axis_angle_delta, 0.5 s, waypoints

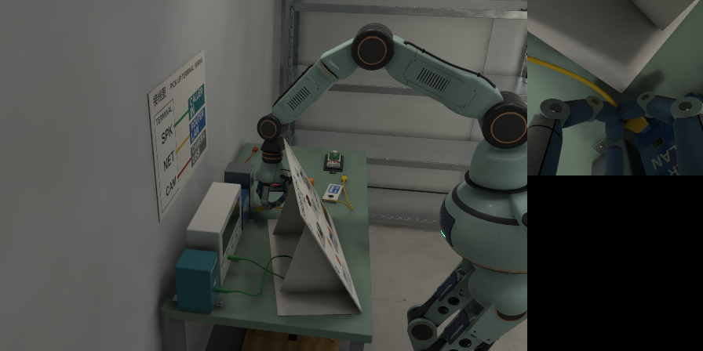R 572 -16 37, -1 12 -99, 94 34 4, 0, tips 0 -2 131, 9 7 132, -7 3 131. Base. Camera 378 1297 797, 15 -89 -44, -99 -17 1

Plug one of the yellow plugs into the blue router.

position: 0.5 0.0 0.2; rotation: 0.32 -0.81 -0.49 3.0; thumb: 0.0 0.8 -0.6; index: -1.2 -0.9 -1.0; middle: 1.0 -0.5 -0.8
base: 0.0 0.0 0.0
